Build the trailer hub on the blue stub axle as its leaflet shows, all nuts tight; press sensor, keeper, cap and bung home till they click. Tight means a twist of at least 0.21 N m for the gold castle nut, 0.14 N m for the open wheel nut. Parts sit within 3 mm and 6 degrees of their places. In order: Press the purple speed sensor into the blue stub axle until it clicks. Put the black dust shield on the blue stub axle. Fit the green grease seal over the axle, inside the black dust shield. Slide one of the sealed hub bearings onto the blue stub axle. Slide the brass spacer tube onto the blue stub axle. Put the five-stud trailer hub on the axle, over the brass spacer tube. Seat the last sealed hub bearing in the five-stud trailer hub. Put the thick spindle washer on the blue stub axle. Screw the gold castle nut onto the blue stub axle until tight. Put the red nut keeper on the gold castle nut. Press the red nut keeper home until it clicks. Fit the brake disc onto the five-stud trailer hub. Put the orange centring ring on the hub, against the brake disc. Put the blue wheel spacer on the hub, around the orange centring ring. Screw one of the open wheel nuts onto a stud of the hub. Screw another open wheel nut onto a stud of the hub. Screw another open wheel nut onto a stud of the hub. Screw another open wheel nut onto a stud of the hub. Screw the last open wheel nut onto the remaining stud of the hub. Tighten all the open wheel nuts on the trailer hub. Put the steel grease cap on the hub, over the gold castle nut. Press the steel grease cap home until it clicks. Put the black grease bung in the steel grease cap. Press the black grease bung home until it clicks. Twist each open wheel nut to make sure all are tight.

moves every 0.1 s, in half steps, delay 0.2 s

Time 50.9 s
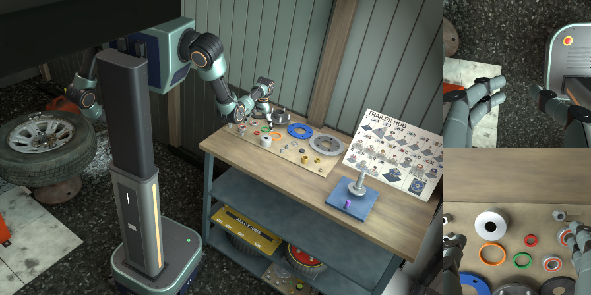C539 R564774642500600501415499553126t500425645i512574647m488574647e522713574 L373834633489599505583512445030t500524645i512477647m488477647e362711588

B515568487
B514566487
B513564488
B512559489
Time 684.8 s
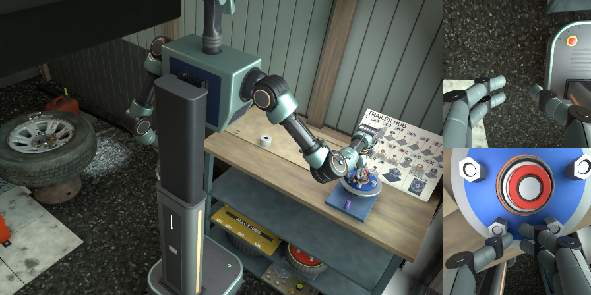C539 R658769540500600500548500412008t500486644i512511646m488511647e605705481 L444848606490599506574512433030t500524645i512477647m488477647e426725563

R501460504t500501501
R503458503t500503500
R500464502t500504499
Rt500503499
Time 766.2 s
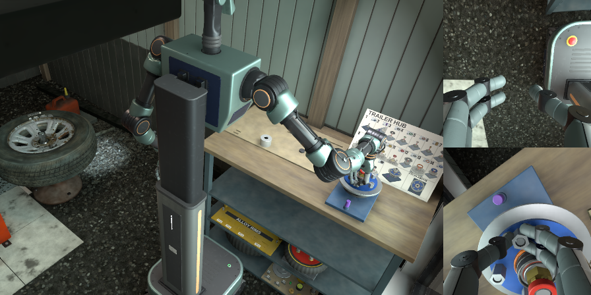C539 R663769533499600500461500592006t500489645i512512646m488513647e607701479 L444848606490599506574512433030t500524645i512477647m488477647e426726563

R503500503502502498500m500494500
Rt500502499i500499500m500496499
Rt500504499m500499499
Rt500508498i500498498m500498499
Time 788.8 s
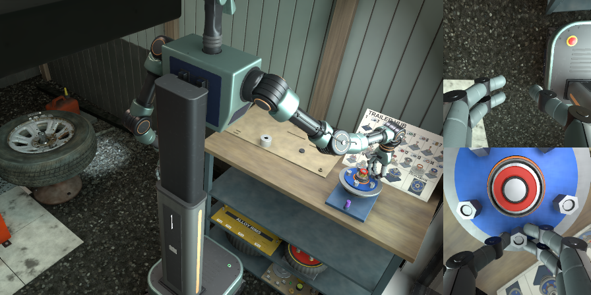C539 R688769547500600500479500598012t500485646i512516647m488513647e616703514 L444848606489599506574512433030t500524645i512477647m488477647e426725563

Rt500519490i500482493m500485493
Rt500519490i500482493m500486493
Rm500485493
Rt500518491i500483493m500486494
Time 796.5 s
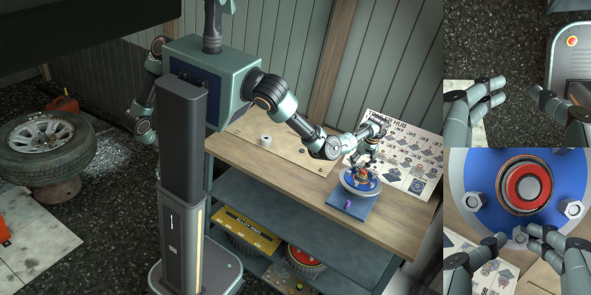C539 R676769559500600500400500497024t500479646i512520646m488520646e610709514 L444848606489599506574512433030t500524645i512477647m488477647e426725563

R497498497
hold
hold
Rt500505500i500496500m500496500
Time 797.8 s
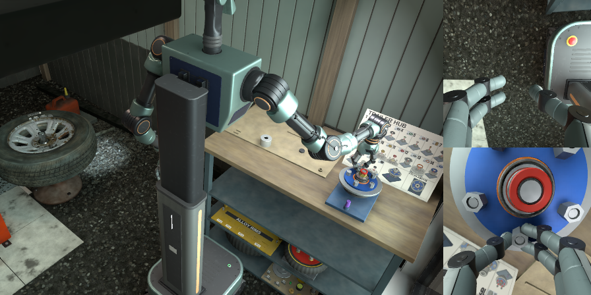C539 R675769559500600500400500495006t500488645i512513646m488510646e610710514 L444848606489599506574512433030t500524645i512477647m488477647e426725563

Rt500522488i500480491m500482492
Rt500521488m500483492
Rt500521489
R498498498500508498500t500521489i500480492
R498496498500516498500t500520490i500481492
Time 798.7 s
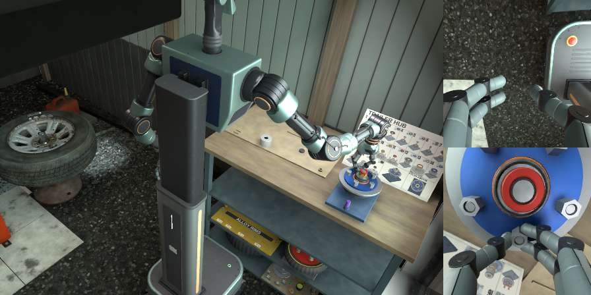C539 R676769559500600500400500506006t500488644i512513646m488510646e610710513 L444848606489599506574512433030t500524645i512477647m488477647e426725563

R498498500500522498500m500479489
R498498498500522500500t500526485i500477489
R498498498500522500500
R498498498500520498500
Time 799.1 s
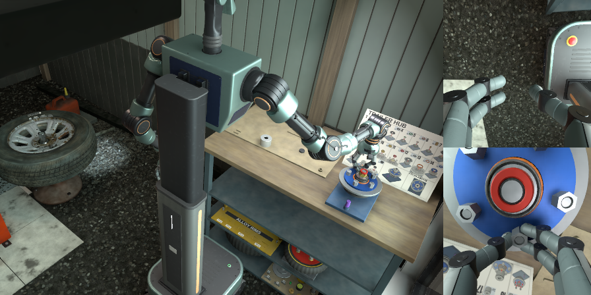C539 R676769559500600500402500522004t500490644i512512646m488509646e610710514 L444848606489599506574512433030t500524645i512477647m488477647e426725563

R498498498500520498500
R496498499500522498500
hold
R496498501
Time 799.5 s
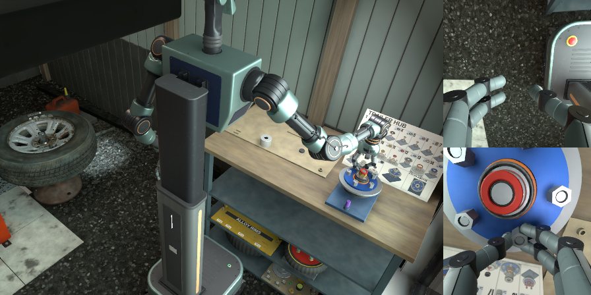C539 R676769559500600500407500536005t500489644i512512647m488510646e610709514 L444848606489599506574512433030t500524645i512477647m488477647e426725563

hold
hold
R496490501t500513494i500488496m500489496
R496482501t500501500i500499500m500499500
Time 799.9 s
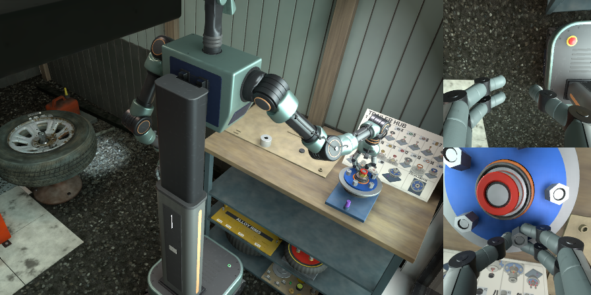C539 R676769559500600500408500539006t500489644i512513647m488510646e610709514 L444848606489599506574512433030t500524645i512477647m488477647e426725563

R496474501t500498500i500502500m500502500
R498466500m500503500
R496470499i500501499
R496476499t500499500m500503500
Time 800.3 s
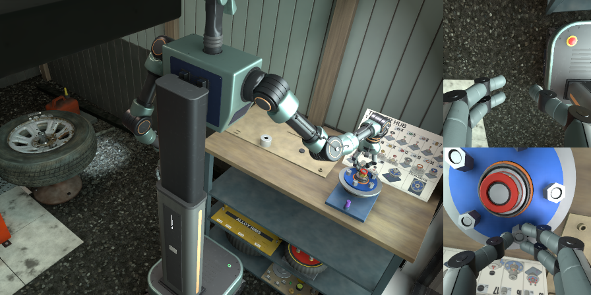C539 R676766559500600500408500540009t500487645i512514647m488511646e610709513 L444848606489599506574512433030t500524645i512477647m488477647e426725563

R498488498t500498501
Rt500498501
Rt500498501
hold
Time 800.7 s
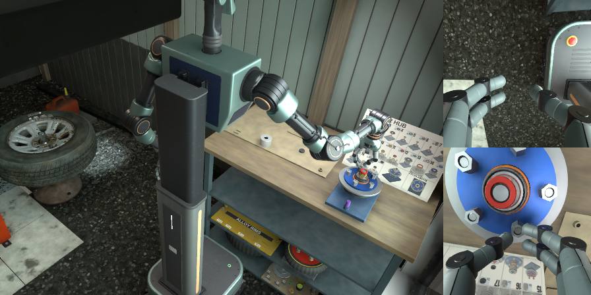C539 R676763559500600500408500540011t500486645i512515646m488514646e611708512 L444848606489599506574512433030t500524645i512477647m488477647e426725563

R496492499500502500500t500495500i500504500m500505500
R494474499500506500500t500494500i500505500m500506500
R489458498500514500500
R483466498500534500500
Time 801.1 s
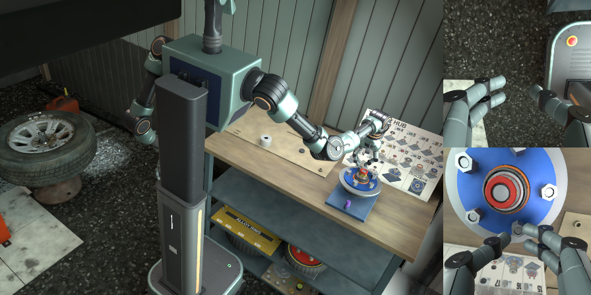C539 R675762559500600500409500541017t500482645i512516646m488516646e611708512 L444848606489599506574512433030t500524645i512477647m488477647e426725563

R479484498500556500500
R475494499500566500500
R473498498500570500500
R474498495500568500500
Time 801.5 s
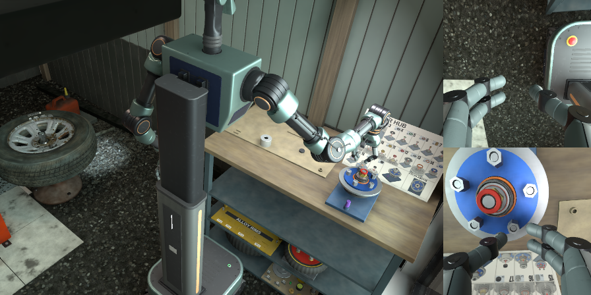C539 R672757559501600500424501566024t500479645i512519646m488520646e611708509 L444848606489599506574512433030t500524645i512477647m488477647e426725563

R474498493500568502500
R476496491500568500500
R475498489500568500500
R477498487500566500500
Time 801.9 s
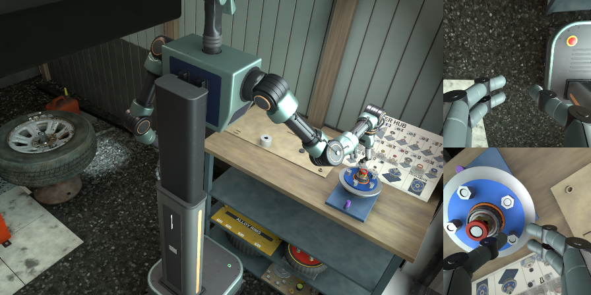C539 R667757558500600500465500594024t500479645i512520646m488520646e610709505 L444848606489599506574512433030t500524645i512477647m488477647e426725563

R478498484500568500500
R480498482500568500500
R481498480500570500500
R483496479502568500500
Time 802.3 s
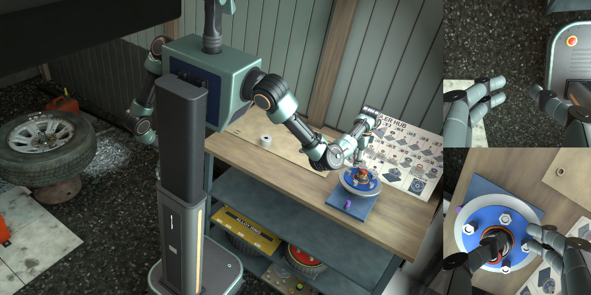C539 R663757555500600499513501599024t500479645i512520646m488520646e608710500 L444848606489599506574512433030t500524645i512477647m488477647e426725563

R485498479502568500500
R489498478500566500500
R491498475500568502500
R491498475500568502500
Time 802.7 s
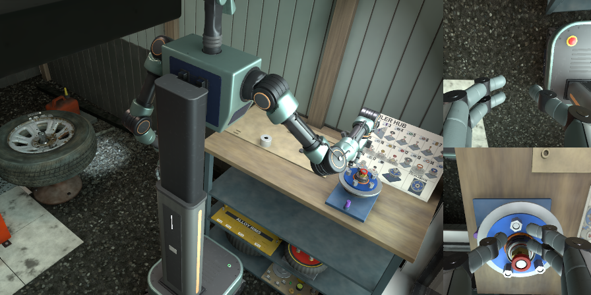C539 R660757551501600500559500581024t500479645i512520646m488520646e608708492 L444848606489599506574512433030t500524645i512477647m488477647e426725563

R493498475500568500500
R494498475500568500500
R498498474500570500500
R501496475500570500500
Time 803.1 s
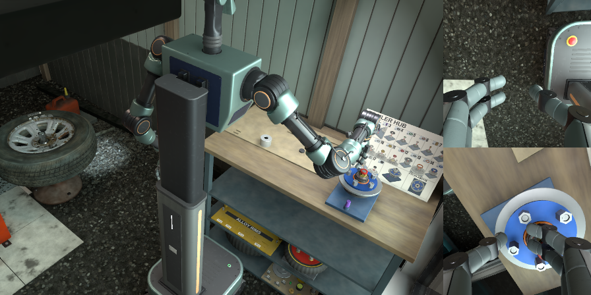C539 R659757546500600500590500544024t500479645i512520646m488520646e609704485 L444848606489599506574512433030t500524645i512477647m488477647e426725563

R503496477500568500500
R507498476500568500500
R507500478500568500500
R507498478500568500500
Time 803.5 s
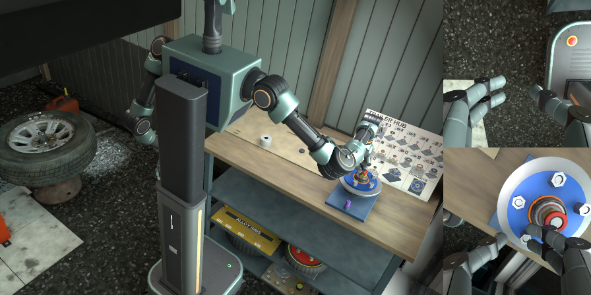C539 R659756541500600500600500495024t500479645i512520646m488520646e610698479 L444848606489599506574512433030t500524645i512477647m488477647e426725563

R508502480500564500500
R506522482500552500500
R505544487500536500500
R501556494500518500500
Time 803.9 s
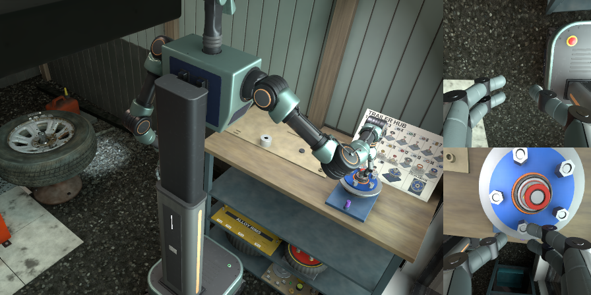C539 R662757536500600500587500450024t500479645i512520646m488520646e611694476 L444848606489599506574512433030t500524645i512477647m488477647e426725563

R498554500
R496532501
hold
R498498500
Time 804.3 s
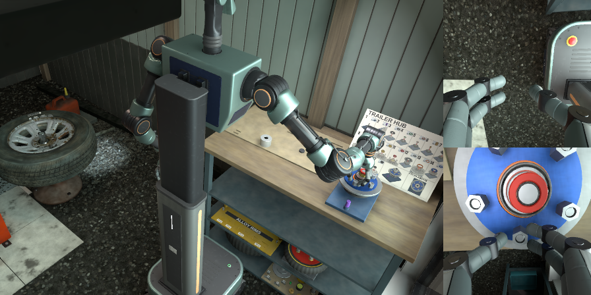C539 R662769535499600500580501440024t500479645i512520646m488520646e608700478 L444848606489599506574512433030t500524645i512477647m488477647e426725563

hold
R498498498
R498498498500502500500
R497498497500504500500
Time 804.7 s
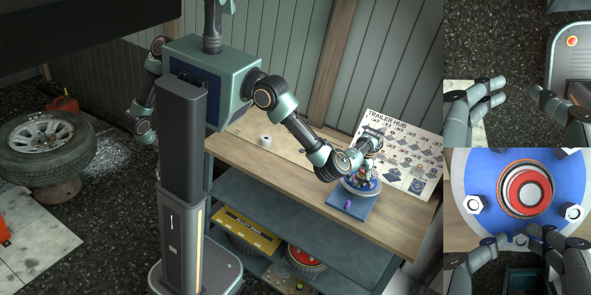C539 R662769535500600500580500440024t500479645i512520646m488520646e607702479 L444848606489599506574512433030t500524645i512477647m488477647e426725563

R498498498500504500500
hold
hold
hold
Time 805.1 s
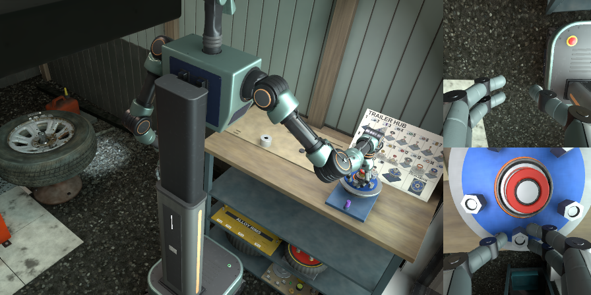C539 R662769535499600500579501439024t500479645i512520646m488520646e607701478 L444848606489599506574512433030t500524645i512477647m488477647e426725563

Rt500508500i500495500m500492500
Rt500510500m500490500
Rt500505500i500495500m500496500
Rt500504500i500501500m500495500
Rt500513494i500489496m500490496
Rt500525487i500480492m500481492
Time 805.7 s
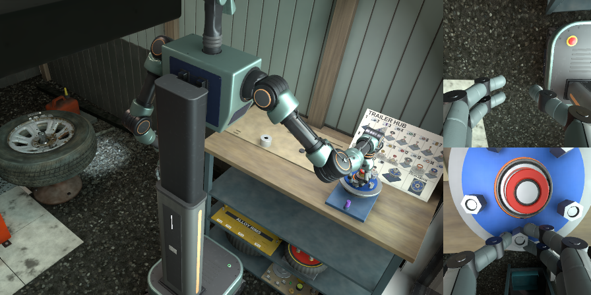C539 R662769535499600500579501439012t500486646i512516647m488514647e607701478 L444848606489599506574512433030t500524645i512477647m488477647e426725563

Rt500524486i500480491m500481491
Rt500522488
hold
hold
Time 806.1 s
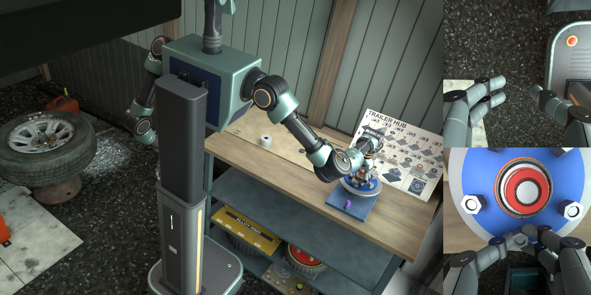C539 R662769535500600500579500439005t500490644i512514646m488510646e607701478 L444848606489599506574512433030t500524645i512477647m488477647e426725563

hold
hold
R498496498500506500500
R498496498500514500500
R498498498500520500500t500524486i500479490m500480490
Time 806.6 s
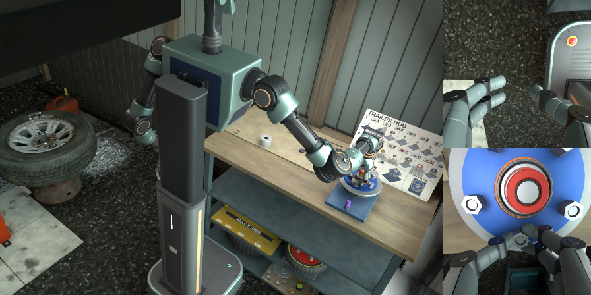C539 R662769535500600500579500438006t500489645i512514646m488511646e607701478 L444848606489599506574512433030t500524645i512477647m488477647e426725563

R498498498500522500500t500526484i500477489m500478489
R498498500502522500500t500524486i500478490
R498498500502522500500t500523487i500479491m500480490
R498498498500522502500i500480491m500481491
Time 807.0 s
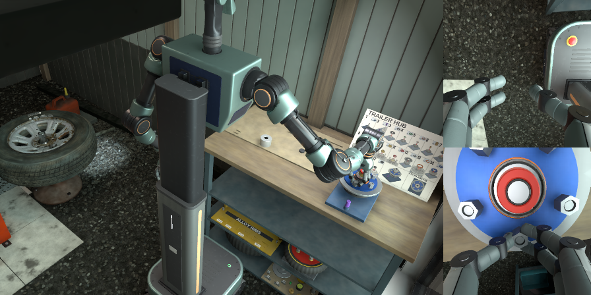C539 R662769535500600499569499428004t500491644i512513646m488510646e607702478 L444848606489599506574512433030t500524645i512477647m488477647e426725563

R498498498500524502500t500522487i500481491m500482491
R498498498500524502500t500521488i500482492m500483491
R498498498500524500500t500520489i500483492m500483492
R500498498500522500500m500484492
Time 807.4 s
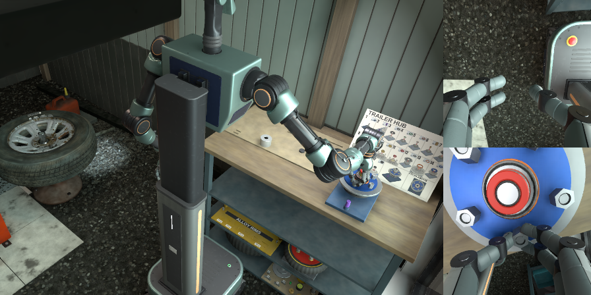C539 R662769535500600500557500418005t500490644i512513646m488511646e607702479 L444848606489599506574512433030t500524645i512477647m488477647e426725563

R498498498502522502500i500484493
R498498498502524502500
R498498498500524502500
R499498496500518500500
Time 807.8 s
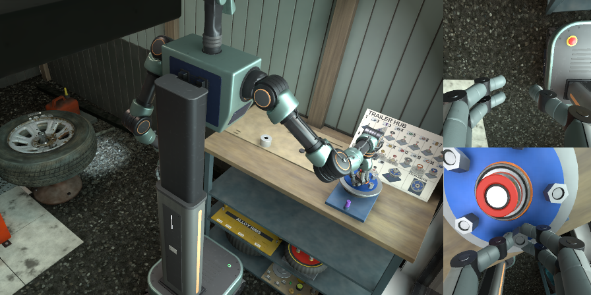C539 R662769535500600500543500410004t500490644i512513646m488511646e607702479 L444848606489599506574512433030t500524645i512477647m488477647e426725563

hold
hold
R497500497500502502500
hold
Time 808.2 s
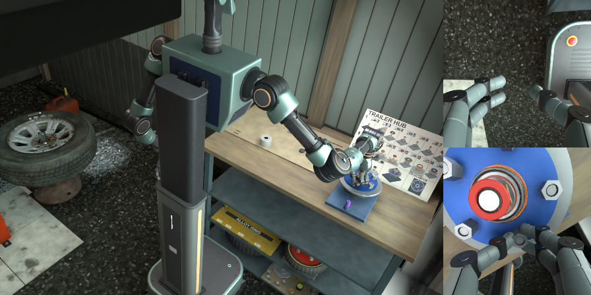C539 R662769535500600500534500406004t500490644i512511646m488512646e607702479 L444848606489599506574512433030t500524645i512477647m488477647e426725563

hold
R497492497t500511495i500492497m500491496
R497484497t500501500i500499500m500499500
R497474497t500499500i500501500m500501500
R497468497t500499499i500502499m500502499
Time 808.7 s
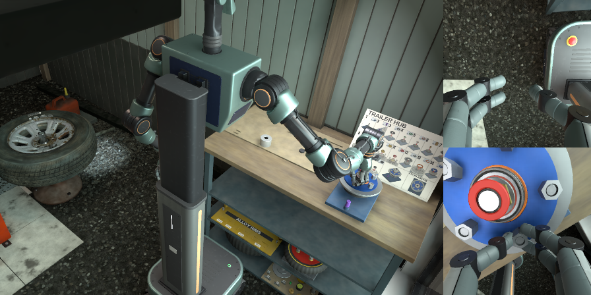C539 R662769535500600500534500406005t500489645i512512646m488512646e607702479 L444849606489599506574512433030t500524645i512477647m488477647e426726563

R496468499i500501499m500500499
R496476499t500500499
R498486500t500498500m500501500
Rt500498501
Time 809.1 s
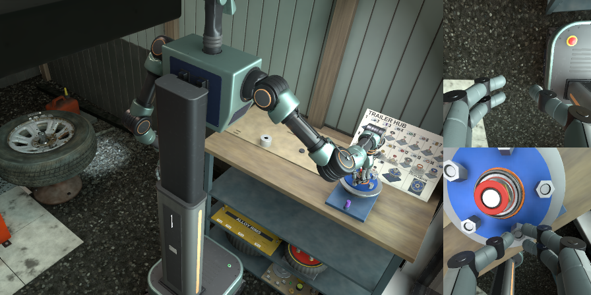C539 R662764535500600500534500406009t500487645i512514646m488514646e609698477 L444848606489599506574512433030t500524645i512477647m488477647e426725563

Rt500498501i500501501
hold
R498494500t500494500i500505500m500505500
R502474498500494500500t500494500i500505500
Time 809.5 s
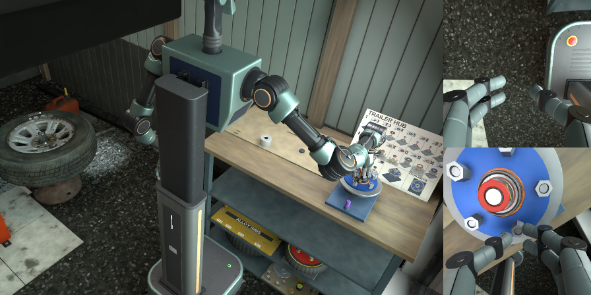C539 R662763535499600500534500406012t500485645i512514646m488515646e609697476 L444848606489599506574512433030t500524645i512477647m488477647e426725563

R505456495500486500500
R509464492500464500500
R512484489500444500500
R518496488502434500500
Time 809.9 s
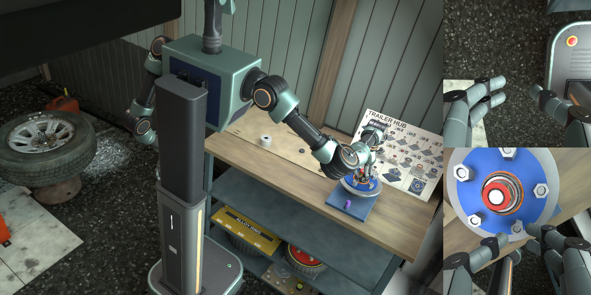C539 R663758534499600500538500408022t500479645i512519647m488519646e611693475 L444848606489599506574512433030t500524645i512477647m488477647e426725563

R520498488502434500500
R518498490500434500500
R519498492500432498500
R519498494500432500500
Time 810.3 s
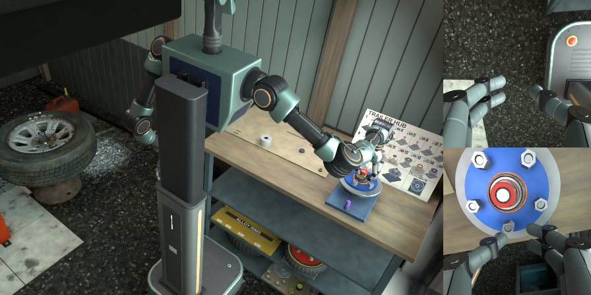C539 R667757532499600500574501432024t500479645i512520647m488520646e612691475 L444848606489599506574512433030t500524645i512477647m488477647e426725563

R522498495500432500500
R522498497500432500500
R522498499500432498500
R523498501500432498500
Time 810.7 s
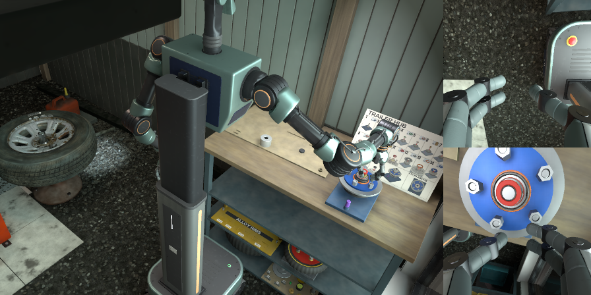C539 R671757531499600500597501475024t500479645i512520647m488520646e613693478 L444848606489599506574512433030t500524645i512477647m488477647e426725563

R521502504500434500500
R515522503500448500500
R511544502500466498500
R504556501500484498500
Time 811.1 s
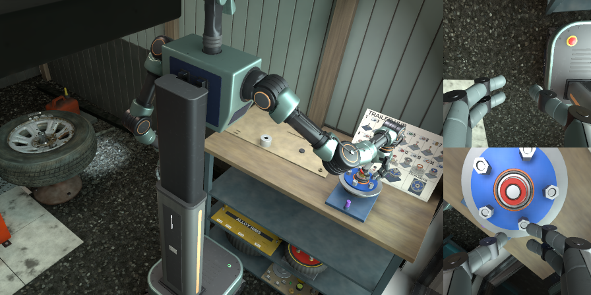C539 R677757531499600500597501524024t500479645i512520647m488520646e614696483 L444848606489599506574512433030t500524645i512477647m488477647e426725563

R500552500
R496532499
R496510499500500500500
hold
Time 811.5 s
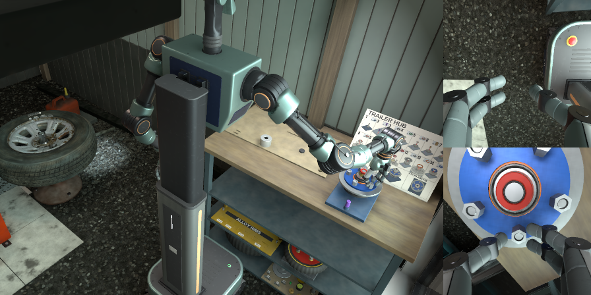C539 R678768531500600500592500539024t500479645i512520647m488520646e612702488 L444848606489599506574512433030t500524645i512477647m488477647e426725563

hold
R498498498
R499498496500502498500
hold
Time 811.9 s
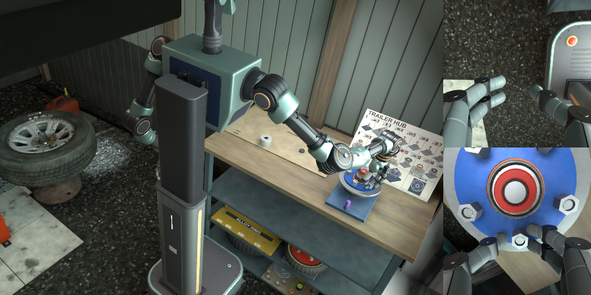C539 R678769531499600500592501539024t500479645i512520647m488520646e611702489 L444848606489599506574512433030t500524645i512477647m488477647e426725563

R498496498
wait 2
Rt500504500i500496500m500497500
Rt500510500i500495500m500491500
Rt500505500i500495500m500496500
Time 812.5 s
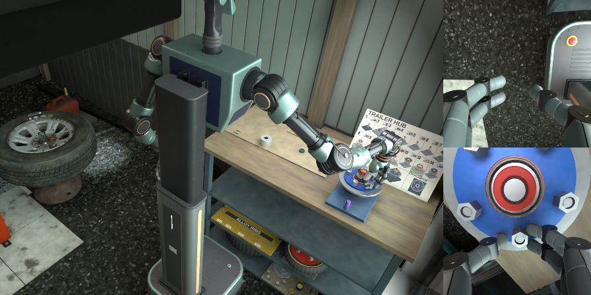C539 R678769530500600500592500538024t500479645i512520647m488520646e611702488 L444848606489599506574512433030t500524645i512477647m488477647e426725563

Rt500505500i500500499m500496500
Rt500506498i500495498m500496499
Rt500518492i500486495m500486495
Rt500527484i500477490m500478490
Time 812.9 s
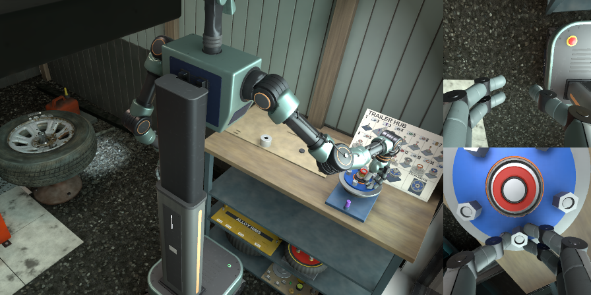C539 R678769530500600499592500538012t500486645i512516647m488514646e611702488 L444848606489599506574512433030t500524645i512477647m488477647e426725563

Rt500530481i500474488m500477488
Rt500529481i500474487
Rt500530480i500472486m500477487
Rt500532479i500471485m500476487
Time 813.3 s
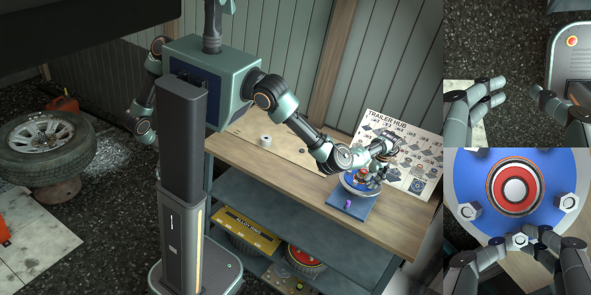C539 R678769530500600500592500538005t500490644i512515646m488510645e611702488 L444848606489599506574512433030t500524645i512477647m488477647e426725563

hold
R498496500500502502500
R498496500500510502500
R498496500498518502500
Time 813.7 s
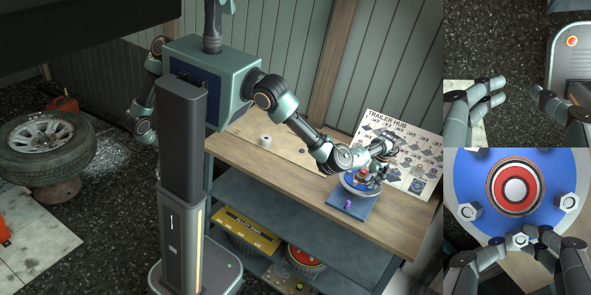C539 R678769530501600500592499538006t500490644i512515646m488510645e611702488 L444848606489599506574512433030t500524645i512477647m488477647e426725563

R498498500498522500500
R498498500500524500500t500530480i500473486
R498498498500524500500
R498498498498524502500t500529481i500473487m500477488
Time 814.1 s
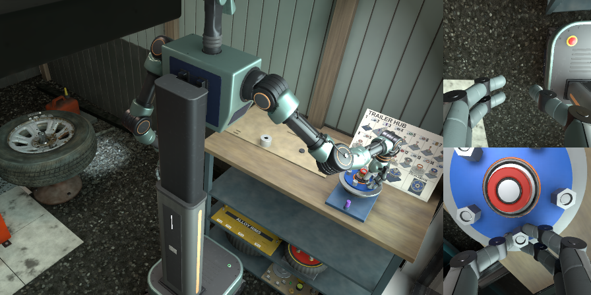C539 R678769531500600500596500529005t500490644i512515646m488510645e611702488 L444848606489599506574512433030t500524645i512477647m488477647e426725563

R498498500498524502500
R500498500500524502500i500474487m500477488
R500498500500524502500t500528482m500478488
R500498500498526502500
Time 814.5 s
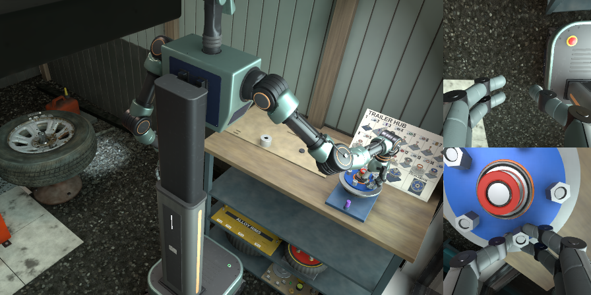C539 R678769531500600500599500513005t500490644i512515646m488510646e611702488 L444848606490599506574512433030t500524645i512477647m488477647e426725563

R500498500498526500500
R500498500500522500500
R500498500500514502500
R500498500500508502500
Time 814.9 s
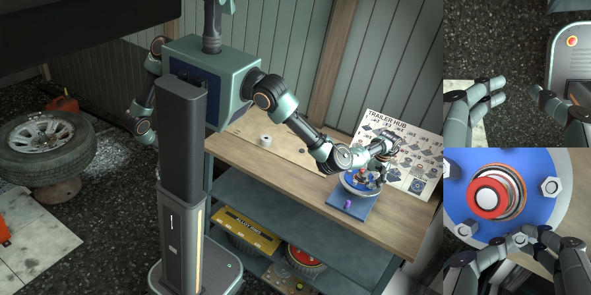C539 R678769531500600500600500496004t500491644i512514646m488509645e611702488 L444848606490599506574512433030t500524645i512477647m488477647e426725563

hold
hold
R502490500t500529482i500474487m500478488
R502482500t500522488i500480491m500484492
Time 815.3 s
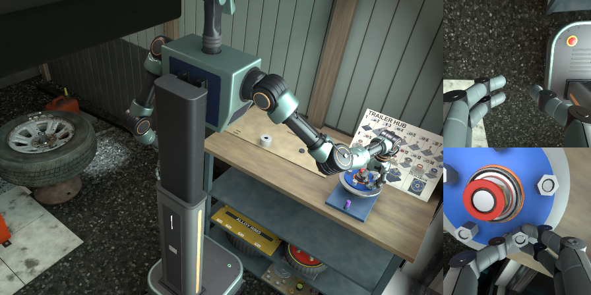C539 R678769531500600500600500491005t500490644i512514646m488509645e611702488 L444848606490599506574512433030t500524645i512477647m488477647e426725563

R502474500t500506497i500492497m500497498
R500466500t500495501i500500499m500505501
R503466503t500494502i500501500m500510502
R500480502t500492503m500510503
